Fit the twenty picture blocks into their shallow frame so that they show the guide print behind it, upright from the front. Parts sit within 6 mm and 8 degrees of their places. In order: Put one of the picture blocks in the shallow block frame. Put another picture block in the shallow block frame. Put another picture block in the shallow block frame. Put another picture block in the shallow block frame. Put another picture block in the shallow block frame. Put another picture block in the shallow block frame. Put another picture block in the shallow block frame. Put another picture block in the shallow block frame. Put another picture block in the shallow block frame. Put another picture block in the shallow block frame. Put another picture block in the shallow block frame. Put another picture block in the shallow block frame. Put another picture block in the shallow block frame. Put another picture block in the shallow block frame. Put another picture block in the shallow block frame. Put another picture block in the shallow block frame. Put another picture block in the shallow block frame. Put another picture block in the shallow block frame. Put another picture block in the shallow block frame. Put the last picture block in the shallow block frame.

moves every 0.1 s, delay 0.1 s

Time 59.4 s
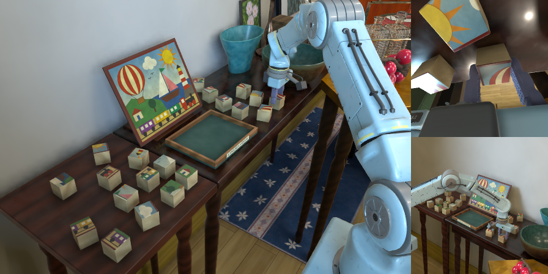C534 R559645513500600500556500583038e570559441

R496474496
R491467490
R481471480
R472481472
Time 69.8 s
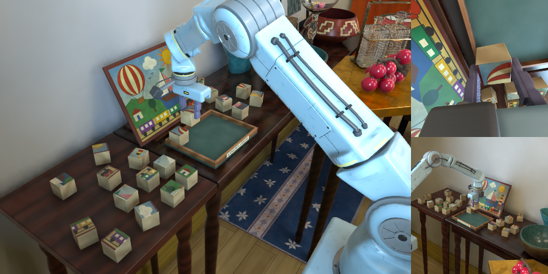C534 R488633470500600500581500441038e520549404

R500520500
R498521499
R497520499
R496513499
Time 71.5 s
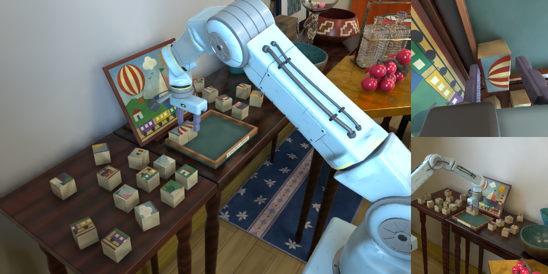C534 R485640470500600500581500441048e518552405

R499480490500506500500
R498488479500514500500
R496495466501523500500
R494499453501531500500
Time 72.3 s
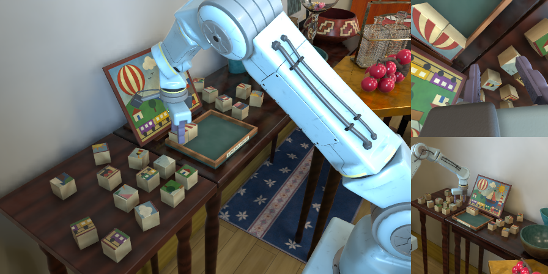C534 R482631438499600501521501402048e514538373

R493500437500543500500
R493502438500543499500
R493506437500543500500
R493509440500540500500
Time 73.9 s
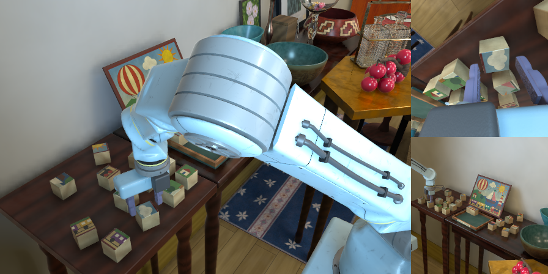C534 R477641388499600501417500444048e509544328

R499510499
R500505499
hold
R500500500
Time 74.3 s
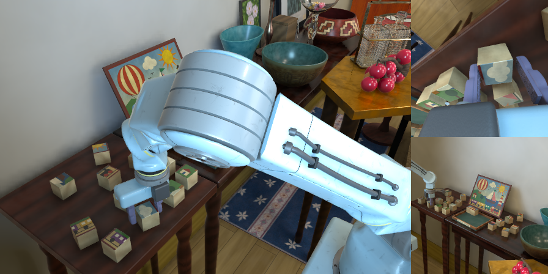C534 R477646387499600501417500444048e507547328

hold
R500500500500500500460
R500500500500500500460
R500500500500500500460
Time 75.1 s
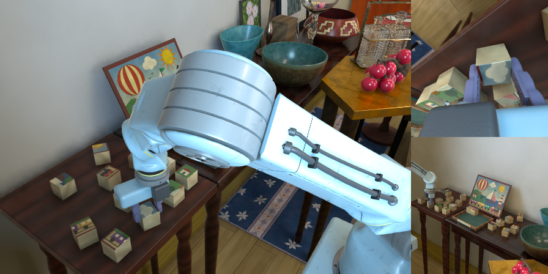C534 R477646387499600501417500444038e507547328

R500493500
R500485500
R500474502500499500500
R501467506500497500500
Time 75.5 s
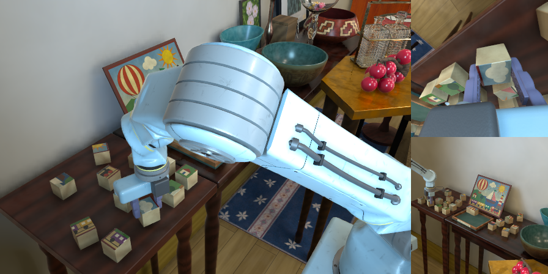C534 R477639388499600501418500443038e510544328

R503472517499490500500
R506482530500482500500
R509491545500473500500
R511497554500467500500
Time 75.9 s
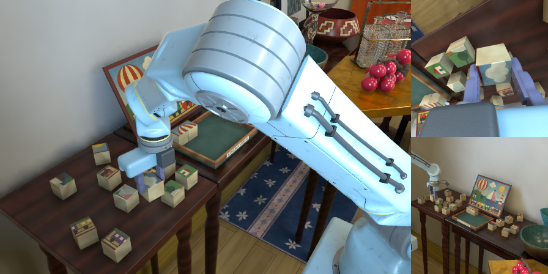C534 R479630400499600501436500423038e513537340

R512500560500464500500
R513500562500463500500
R513500560500464500500
R512500561500463500500
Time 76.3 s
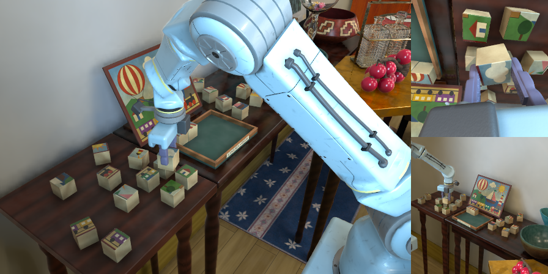C534 R483630424499600501479501402038e513535359

R512500562500462500500
R513500561500462500500
R513500560500463500500
R513501561500463500500
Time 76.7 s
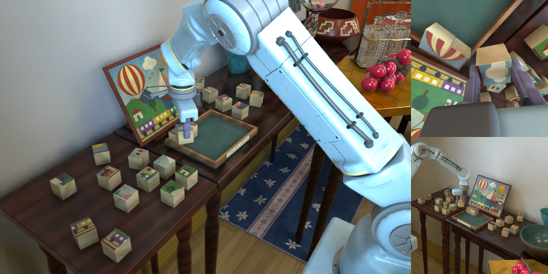C534 R489630451499600501535501406038e517538383

R511503557500465500500
R509503549500470501500
R507501535500478501500
R505501522500486500500
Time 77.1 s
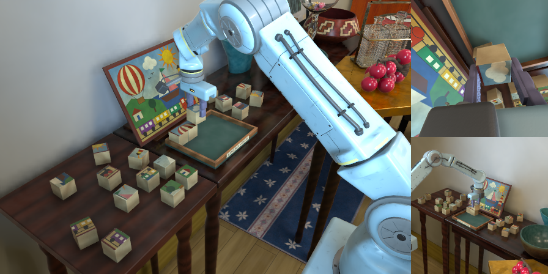C534 R493631475499600500575501434038e523546405

R501501509501493500500
R500500502
hold
hold
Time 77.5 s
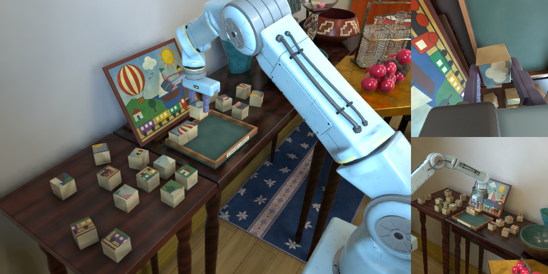C534 R494631478499600501581501441038e525549409

R500504500
R500509499
R500516499
R499520499
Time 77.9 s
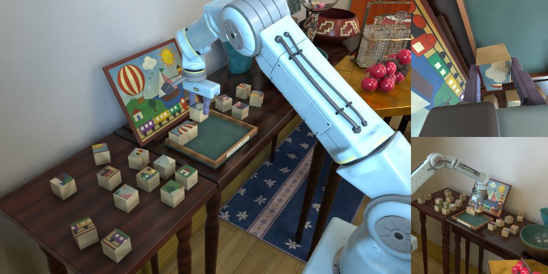C534 R494634478499600501581501441038e524549410

R498521500
R497519500
R496513499
R496507499
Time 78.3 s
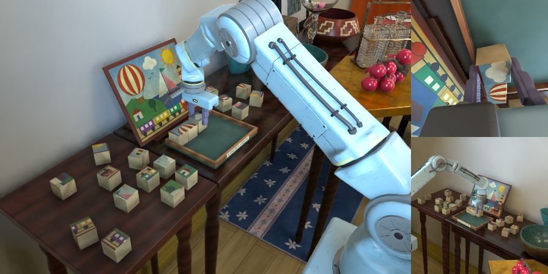C534 R492643478499600501581501441038e522554412

R497503499
hold
hold
hold
R500499500500500500511
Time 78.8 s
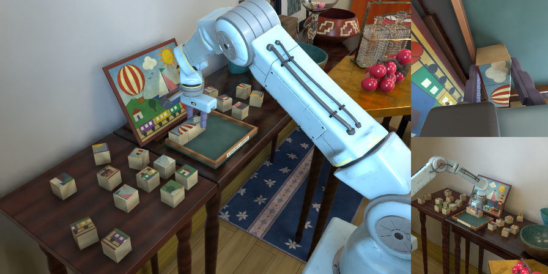C534 R492644478499600501581501441038e522555412

hold
R500500500
hold
R499497500
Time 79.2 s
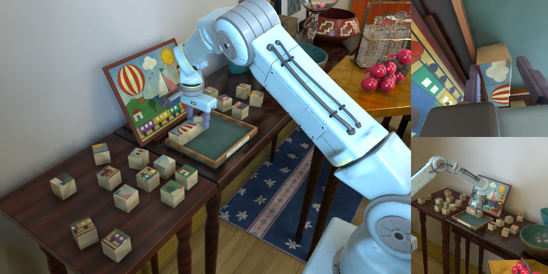C534 R492644478499600501581501441049e522555412

R499491501
R499483501
R499476501
R500475501
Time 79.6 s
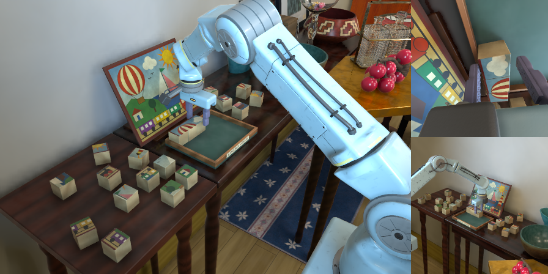C534 R491640478499600501581501441049e522553411

R502481502
R509488508499498500500
R519495516500496500500
R530500526500495500500
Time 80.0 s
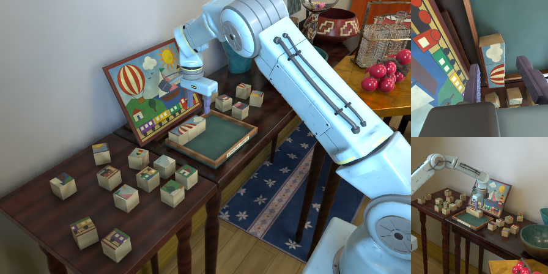C534 R493631480499600501582501442049e525550411

R538500535500493500500
R545501540500491500500
R548501542500491500500
R546503541500491500500
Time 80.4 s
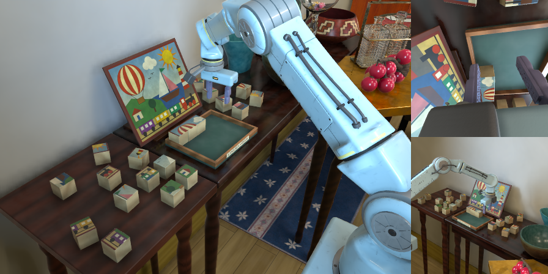C534 R509631494499600501587501451049e534553421

R546506541500491500500
R545510540500492500500
R542512538500492500500
R534511531500493500500
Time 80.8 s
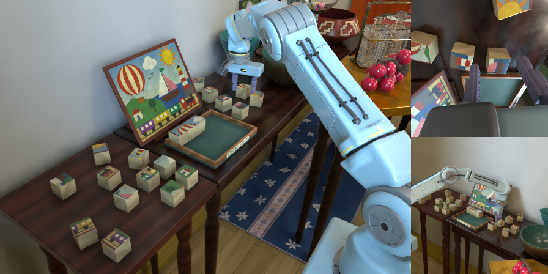C534 R529633513499600500593501463049e546563435

R523507520500496501500
R511503510501498501500
hold
hold
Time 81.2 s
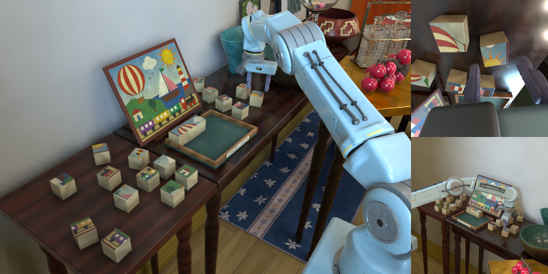C534 R540637523499600500596501471049e555574443

hold
hold
R500504500
R500509499
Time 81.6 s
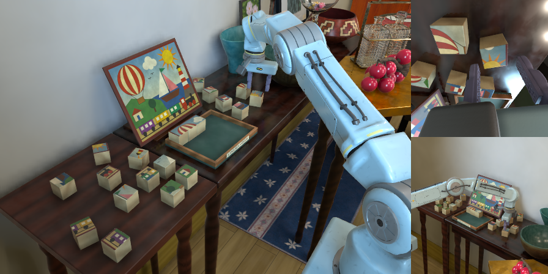C534 R540637523499600501596501471049e555574443

R500515499
R500518500
R501516500
R502511499
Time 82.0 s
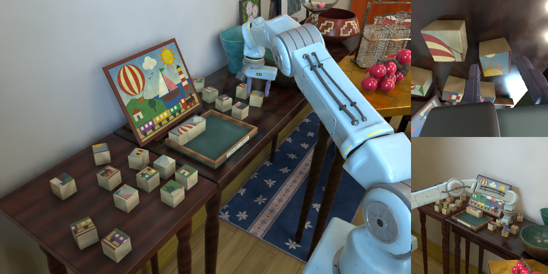C534 R540643523499600501596501471049e554575444

hold
R500501500
hold
hold
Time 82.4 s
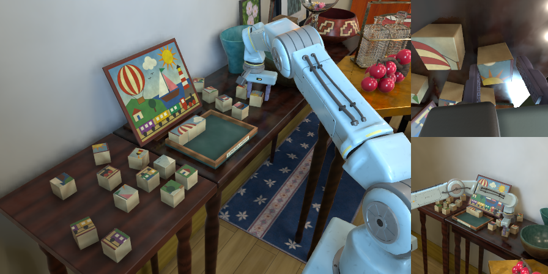C534 R540646522499600501596501471049e554576444

R500500500500500500460
R500500500500500500460
R500500500500500500460
R500500500500500500460
R500500500500500500490
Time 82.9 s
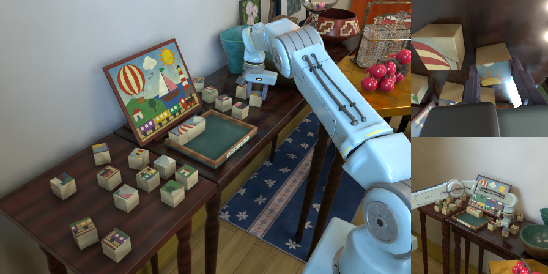C534 R540646522499600501596501471039e554576444

R500500500500500500490
R499496500500500500490
R499489499500498500500
R496479495500490500500
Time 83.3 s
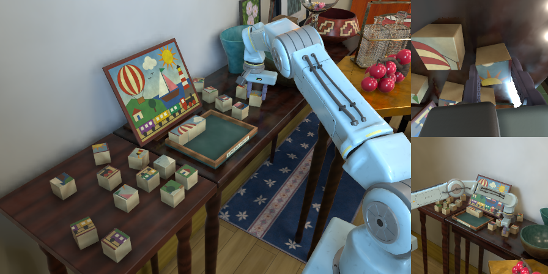C534 R540645522499600501596501471038e554576444

R491469489500478500500
R485468482500465500500
R480475476500454499500
R478486473500448499500
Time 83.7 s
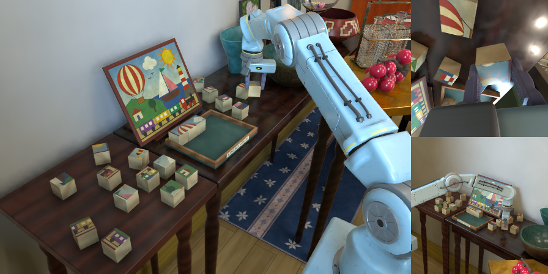C534 R537634518499600501600501502038e553566440

R477494472500446500500
R477498472500446501500
R476499472500445500500
R477500472500445500500
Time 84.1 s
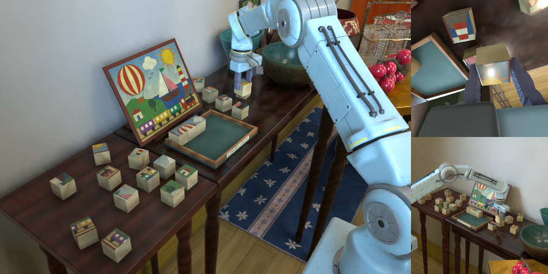C534 R527630506499600500568500573038e553554432

R478500473500447500500
R478500472500446501500
R476501472500446501500
R478502474500448500500
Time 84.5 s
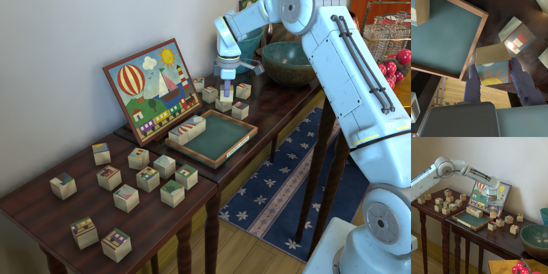C534 R517630493499600500491500600038e554547428

R480502476500451500500
R483502479500459500500
R489501487500473501500
R494501493500486501500
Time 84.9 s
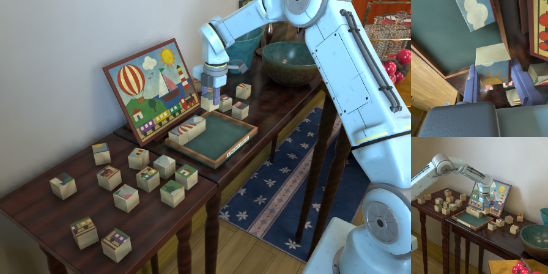C534 R508631482500600501427499568038e554544425

R499501497500495500500
hold
hold
R501504501
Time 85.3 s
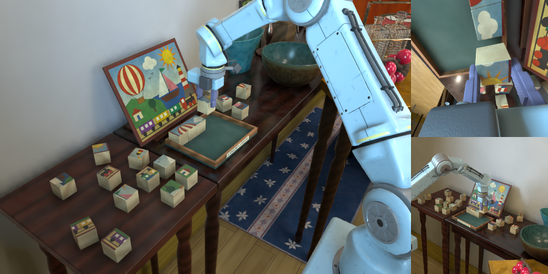C534 R507631480499600501419499558038e554543425

R501509501
R501515500
R500520499
R499522500
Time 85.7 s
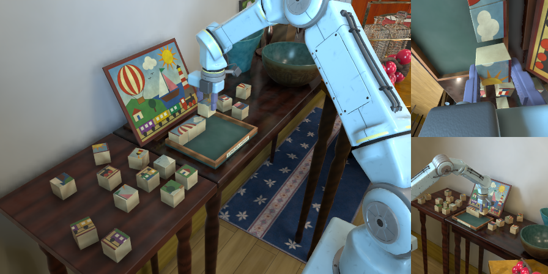C534 R507635480499600501419499559038e554545426

R498519500
R496513499
R495508499
R497503500
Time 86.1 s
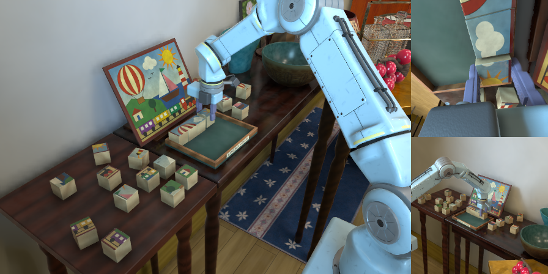C534 R506644480499600500419499559038e552549429

hold
hold
R500500500500500500511
hold
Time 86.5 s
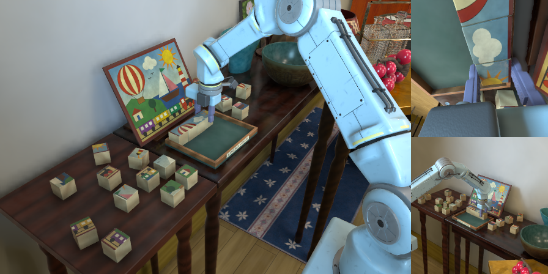C534 R505644480499600501419499559038e552549429

hold
hold
R501497500
R501490499
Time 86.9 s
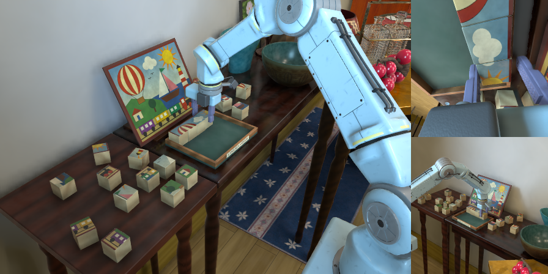C534 R505644480499600501419499559049e552549429

R501480499
R501470500
R498469496500502500500
R493477488499506500500
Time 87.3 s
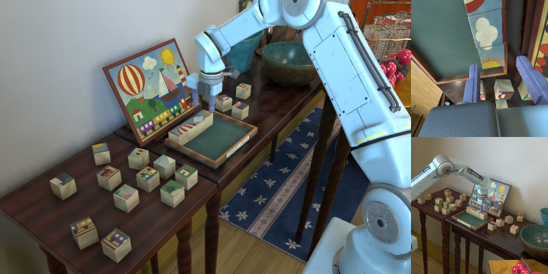C534 R506634480499600501419499559049e553545426

R484486476499514501500
R474494462499523501500
R464498451498530502500
R457500447498535502500
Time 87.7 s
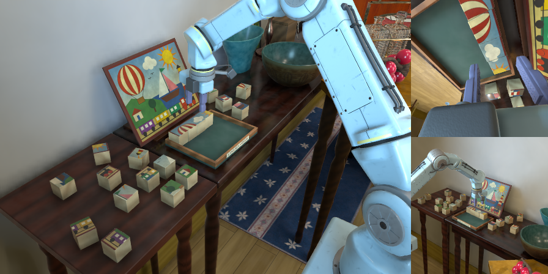C534 R497629467498600499438499578049e550539419

R454500450499539502500
R450500453499540503500
R451500462500539503500
R451500469500540503500
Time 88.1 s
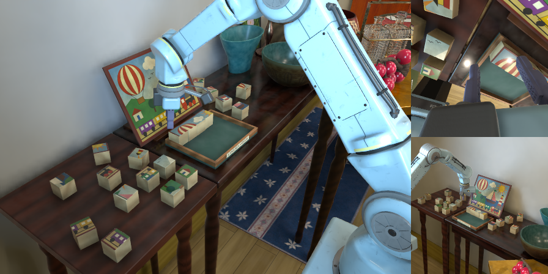C534 R477629445492600500491499600049e538535405

R449500474501540503500
R448501482501540503500
R446504489502540503500
R446509495502540503500
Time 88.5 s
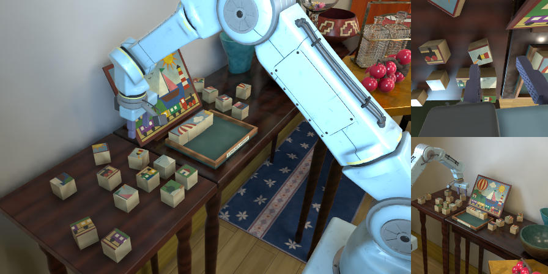C534 R454629435489599506550500587049e522539393

R449513500502538503500
R455516506502533502500
R465515508502526501500
R476511506502517501500
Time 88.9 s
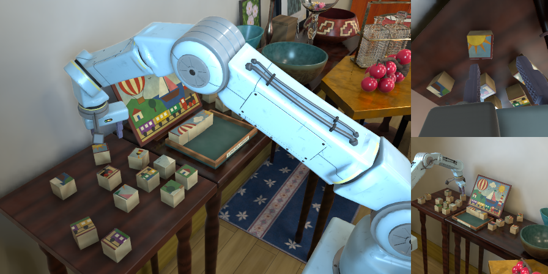C534 R433635435492599514587500549049e504556386

R487505503501509501500
hold
hold
hold
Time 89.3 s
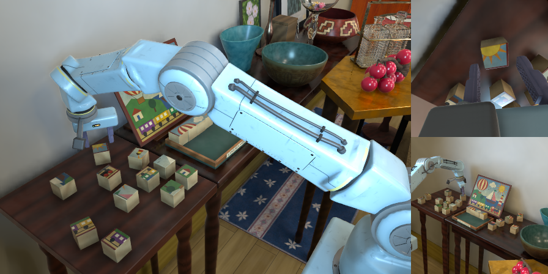C534 R428637436493598516593500538049e499566386

R500500501
hold
R500503502500501500500
R500507504
